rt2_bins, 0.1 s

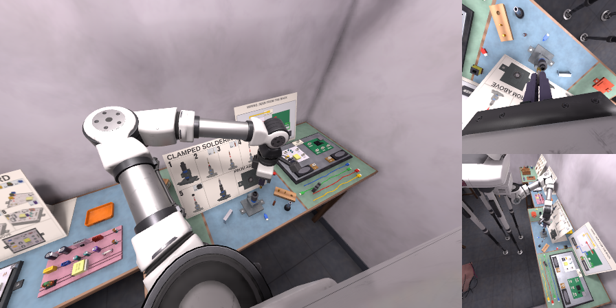R 527 -233 203, 0 0 -100, -82 57 0, 5. Base. Camera 247 -24 682, 67 -21 -71, -30 -95 0

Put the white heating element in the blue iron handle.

0 128 130 123 128 128 128 255 128 128 128
